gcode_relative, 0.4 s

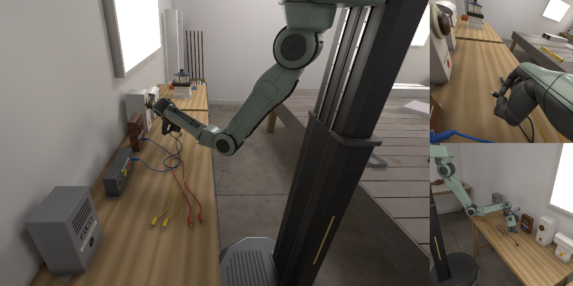R 524 -445 62, 27 -21 -94, -59 -80 1, 0, tips 23 41 128, 25 67 130, 8 54 76, -14 52 67. Base. Camera 350 669 627, -6 -87 -49, -100 5 4

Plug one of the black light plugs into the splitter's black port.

G91 G1 X14.6 Y93.9 Z4.1 A0.3 B-0.1 C8.6 S0.0
M100 (thumb) 0.0 3.0 -0.6
M100 (index) 0.1 -3.7 -1.4
